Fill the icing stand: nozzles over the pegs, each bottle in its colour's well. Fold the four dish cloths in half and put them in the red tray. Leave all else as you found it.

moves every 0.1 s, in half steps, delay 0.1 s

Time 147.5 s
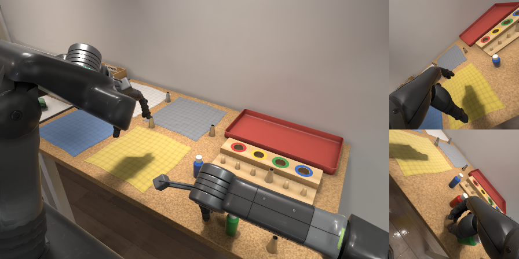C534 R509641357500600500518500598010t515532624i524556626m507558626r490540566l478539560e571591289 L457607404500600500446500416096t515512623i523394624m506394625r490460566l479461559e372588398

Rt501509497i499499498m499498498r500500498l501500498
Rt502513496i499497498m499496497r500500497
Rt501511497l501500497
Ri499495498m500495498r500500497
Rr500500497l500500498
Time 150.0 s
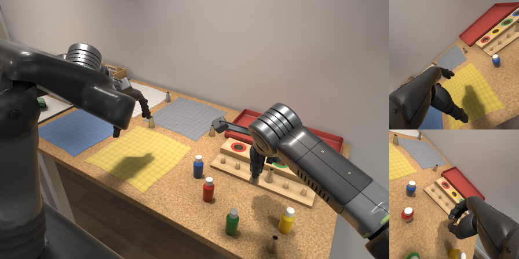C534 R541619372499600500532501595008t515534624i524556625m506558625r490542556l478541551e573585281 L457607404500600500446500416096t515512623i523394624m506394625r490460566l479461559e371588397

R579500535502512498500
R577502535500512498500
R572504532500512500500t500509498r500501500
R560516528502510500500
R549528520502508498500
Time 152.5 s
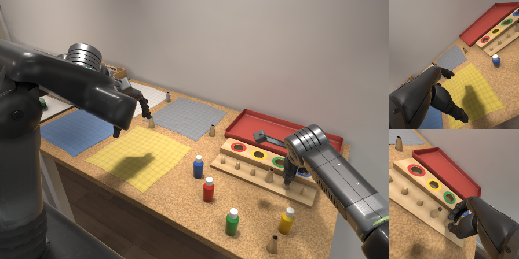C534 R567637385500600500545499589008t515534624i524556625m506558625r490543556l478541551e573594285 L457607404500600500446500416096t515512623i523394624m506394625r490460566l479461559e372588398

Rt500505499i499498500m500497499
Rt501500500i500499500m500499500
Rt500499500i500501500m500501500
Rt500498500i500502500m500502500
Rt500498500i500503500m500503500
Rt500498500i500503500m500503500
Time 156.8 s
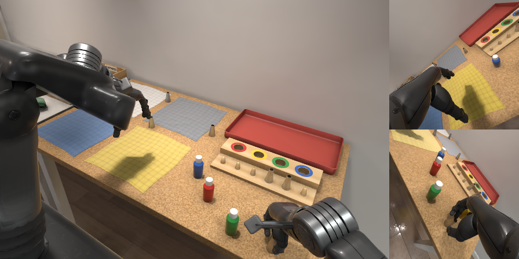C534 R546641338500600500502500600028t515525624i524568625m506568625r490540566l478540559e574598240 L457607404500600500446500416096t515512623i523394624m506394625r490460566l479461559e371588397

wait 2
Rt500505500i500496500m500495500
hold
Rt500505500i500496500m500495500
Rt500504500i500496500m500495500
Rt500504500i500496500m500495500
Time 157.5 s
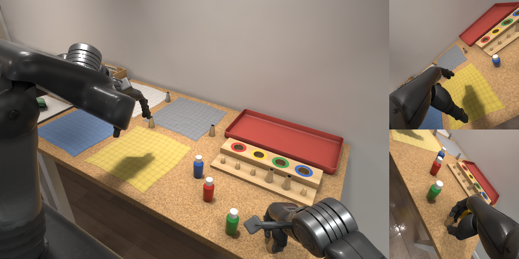C534 R546641338500600500502500600019t515530624i524564625m506563625r490540566l478540559e574598240 L457607404500600500446500416096t515512623i523394624m506394625r490460566l479461559e371588397

Rt500504500i500495500m500495500
Rt500505500i500495500m500495500
Rt500499500i500495500m500500499
Ri500495500
Rm500500499
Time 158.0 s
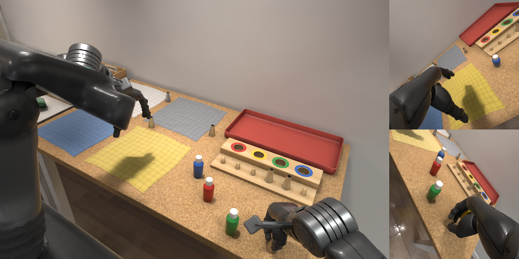C534 R546641338500600500502500600010t515533625i524557625m506559626r490540566l478540559e574598240 L457607404500600500446500416096t515512623i523394624m506394625r490460566l479461559e371588397

Rt501508498i499499499m500496499
Rt501512497m500495499r500500497l501500498
Rt501509498m500497499
Ri499497499m500496499r500500497l501500497
Rt500508498i499496499m500495498r500500497
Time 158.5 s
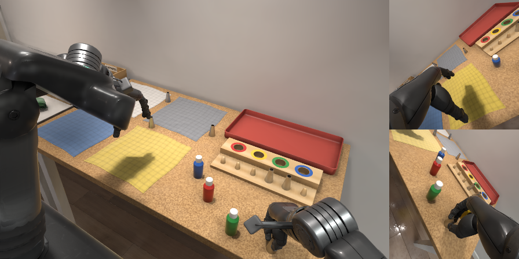C534 R546641338500600500502500600009t515534624i524557625m506559625r490540564l479540558e574598240 L457607404500600500446500416096t515512623i523394624m506394625r490460566l479461559e371588397

Rt500509498m499494498l500500498
Rr500500497l500500498
Rl500501498
Rt501510497r500501497l500501498
R500494498l500501498
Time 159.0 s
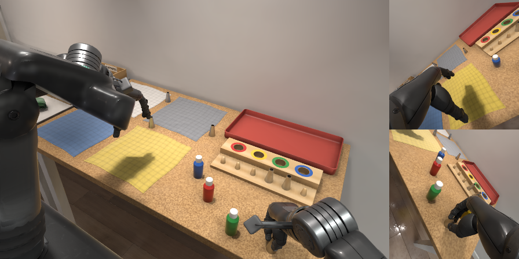C534 R546641338500600500502500600008t515534625i524556625m506558626r490540559l479540554e574598240 L457607404500600500446500416096t515512623i523394624m506394625r490460566l479461559e371588397

R500484498i499496498m500494497r500501498l500501498
R500472500r500501499
R498462500m500493497r500501499l500501499
R498452500t500510497r500501499
R498442500t500511497r499501499
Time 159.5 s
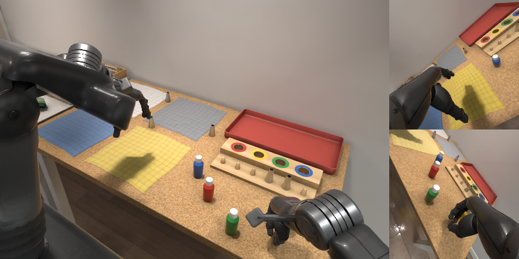C534 R546635338500600500502500600008t515535625i524556625m506558625r490541557l478542551e574597240 L457607404500600500446500416096t515512623i523394624m506394625r490460566l479461559e371588397

R500432502r499501499
R505424507r500501499e503472519
R517434521500502500500
R533456544500508500500i499495499r500501500
R547482560500514500500t500511496m500492496
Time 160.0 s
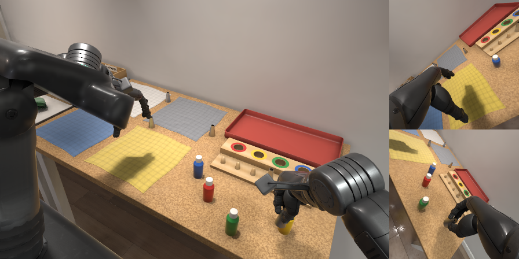C534 R548618341500600500503500600008t515535625i524557625m506558626r490543556l478542551e574592245 L457607404500600500446500416096t515512623i523394624m506394625r490460566l479461559e371588397

R552496567500518500500
R552502567500522498500
R552502567500524498500
R552502567500526498500e500490559
R554502568502528498500e498490562
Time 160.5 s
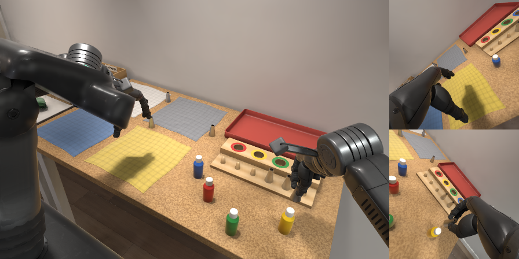C534 R562618359500600500521501598007t515534624i524556625m506558625r490543556l478542551e576590260 L457607404500600500446500416096t515512623i523394624m506394625r490460566l479461559e371588397

R554502568502528498500e494488560
R550504563502526498500e492490558
R544512554500524498500e493500556
R533528544500520498500e494512546
R523536530502514498500e496510526
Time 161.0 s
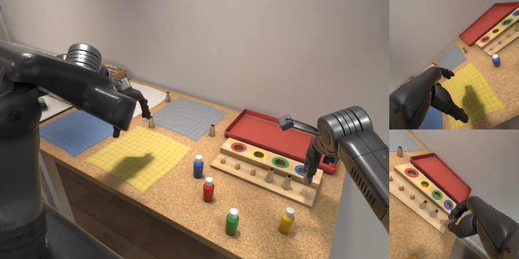C534 R575621375500600499542501591007t515534624i524556625m506558625r490543556l478542551e575588275 L457607404500600500446500416096t515512623i523394624m506394625r490460566l479461559e371588397

R512536514502510498500e498512512
R504534503
R500530500
R500518500
hold
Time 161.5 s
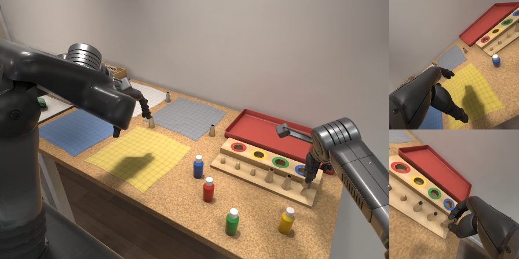C534 R577630378500600500548500588007t515534624i524556625m506558625r490543556l478542551e574592278 L457607404500600500446500416096t515512623i523394624m506394625r490460566l479461559e371588397

hold
hold
R498504498
R498512498
R498520498
R500520498
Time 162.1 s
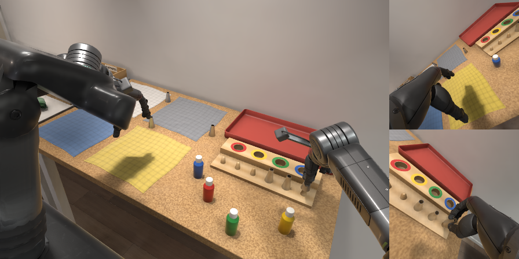C534 R577632378501600500547500588007t515534624i524556625m506558625r490543556l478542551e574593278 L457607404500600500446500416096t515512623i523394624m506394625r490460566l479461559e371588397

R500520498
R498518498
R498514500
R500508500
hold
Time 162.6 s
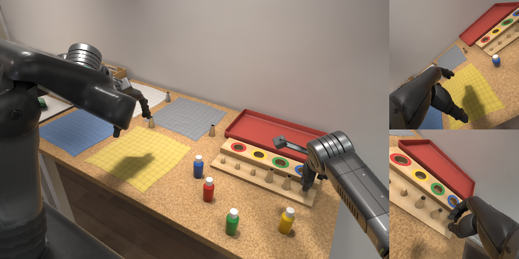C534 R577637378501600500547500588007t515534624i524556625m506558625r490543556l478542551e575595278 L457607404500600500446500416096t515512623i523394624m506394625r490460566l479461559e371588397

R498500498
hold
hold
Rt500508498i500497499m500493497
Rt500503499i500499499m500498499
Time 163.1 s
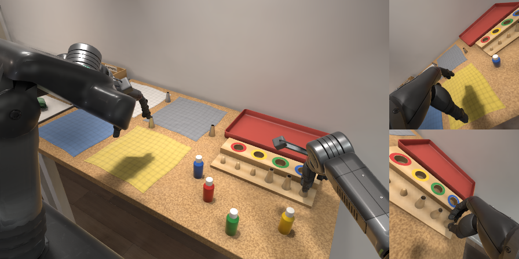C534 R577638378501600500547499588008t515534624i524556625m506558625r490543556l478542551e575595278 L457607404500600500446500416096t515512623i523394624m506394625r490460566l479461559e371588397

Rt500499500i500501500m500501500
Rt500499500i500502500m500502500
Rt500499500i500502500m500502500
Rt500498500i500503500m500503500
Rt500495500i500507500m500505500r500499501l500499501
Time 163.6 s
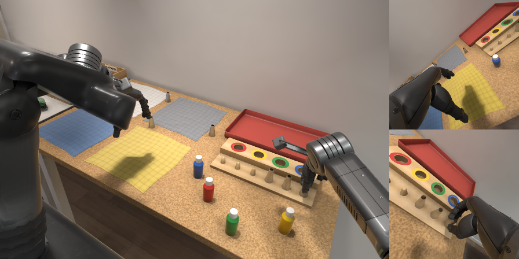C534 R577638378501600500548500588012t514532625i524558625m506560625r490543556l478542551e575595278 L457607404500600500446500416096t515512623i523394624m506394625r490460566l479461559e371588397

Rt500493500i500510500m500507500r500500503l500500503
Rt501495500m500506500r500499504l500499504
Rr500497505l501498506
Rr500497504l501498504
Rr500498504l500500502
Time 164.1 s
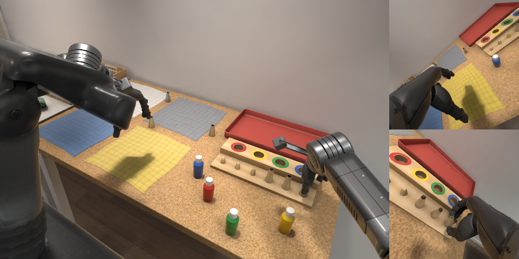C534 R577638378500600500547500588028t515525625i524568625m506568625r490541561l478540556e575595278 L457607404500600500446500416096t515512623i523394624m506394625r490460566l479461559e371588397

Rr500500502l500500502
Rr500500502
hold
Rr500501502l501499501
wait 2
R498484498
R498468498
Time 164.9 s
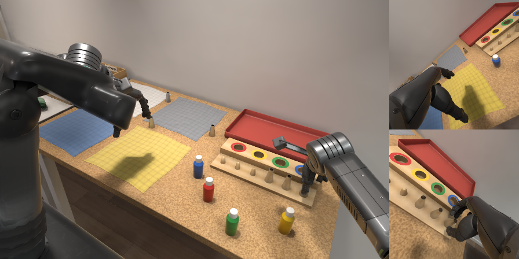C534 R577638378500600500548500588028t515525625i524568625m506568625r490540566l479539560e575595278 L457607404500600500446500416096t515512623i523394624m506394625r490460566l479461559e371588397

R498452498
R497442495e497472504
R488434484500502500500
R475432469t500497500i500503500m500503500
R458454446500504500500t500492500i500508500m500508500
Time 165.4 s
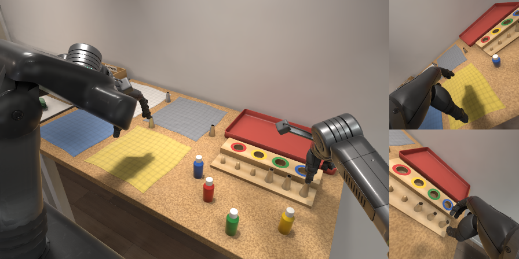C534 R576624376501600500548499588028t515525625i524569625m506569625r490540566l479539560e574590277 L457607404500600500446500416096t515512623i523394624m506394625r490460566l479461559e371588397

R447476428500504500500t500490500i500510500m500510500
R442494423500506502500
R443498426500506502500e505498448
R452500437498506502500e500492462
R458498446498504502500
